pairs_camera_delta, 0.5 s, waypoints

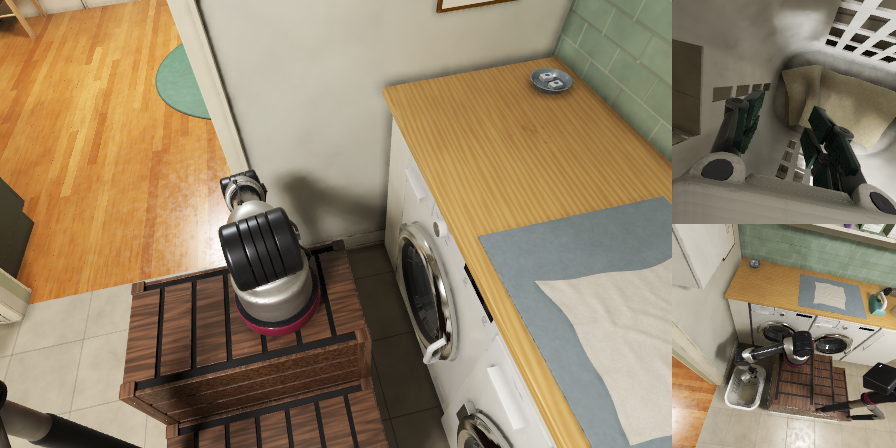R -199 290 1603, 31 55 78, -94 32 15, 57. Camera 1639, -6 -61 -79

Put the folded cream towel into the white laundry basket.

position x=+15 y=-20 z=-20 rotation rx=+0.4 ry=+0.1 rz=-0.3 grip=-1
